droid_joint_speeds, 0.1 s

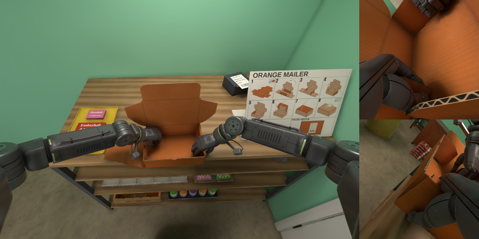R joints 54 45 -83 90 101 -48 -64, 455 -115 18, 1 5 -100, -4 100 5, 12, tips 15 33 105, 18 56 104, 3 60 104, -10 57 101, -23 74 92. L joints 62 39 -95 91 61 -26 -6, 523 82 15, 18 0 -98, -43 90 -8, 0, tips 11 -33 103, 17 -44 104, 2 -42 105, -11 -40 103, -23 -40 92. Torso joints 804. Base. Head -3 49. Camera 126 -2 631, 65 -3 -76, -5 -100 0

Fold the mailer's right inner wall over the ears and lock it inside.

[0.04, 0.04, 0.02, 0.10, -0.03, -0.03, 0.09, 1.00, 0.004, 0.027, -0.022, -0.005, -0.020, -0.007, 0.000, -0.011, -0.005, 0.000, 0.000, 0.000, 0.000, 0.000, 0.000, -0.01, 0.01, 0.01, 0.02, -0.02, 0.00, 0.01, 1.00, 0.000, 0.000, 0.000, 0.000, 0.000, 0.000, 0.000, 0.000, 0.000, 0.000, 0.000, 0.000, 0.000, 0.000, 0.000, 0.002, 0.000, 0.000, 0.00, 0.00, 0.00]
